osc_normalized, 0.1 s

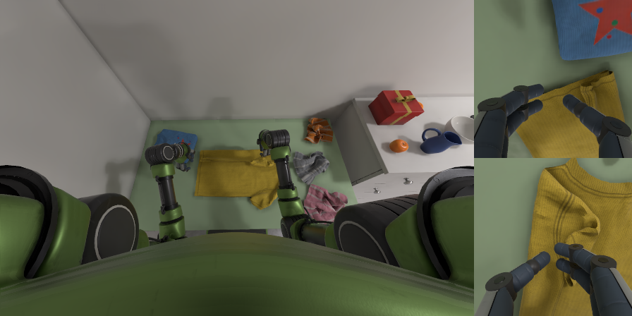R 500 -139 845, -1 0 -100, -95 -31 1, 6, tips 0 -12 146, 12 10 147, -12 11 147. L 413 241 877, 0 0 -100, 89 -46 0, 25, tips 0 22 145, 12 -20 146, -12 -20 147. Base. Head 0 64. Camera 94 0 1603, 43 0 -90, 0 -100 0

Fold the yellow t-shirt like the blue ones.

[0.003, 0.006, -0.048, 0.000, 0.000, 0.000, 0.90, 0.000, 0.000, 0.000, 0.000, 0.000, 0.000, 0.000, 0.000, 0.000, 0.000, 0.000, 0.000, 0.000, 0.000, 0.000, 0.60, 0.000, 0.000, 0.000, 0.000, 0.000, 0.000, 0.000, 0.000, 0.000, 0.000, 0.000, 0.000, 0.000, 0.000]
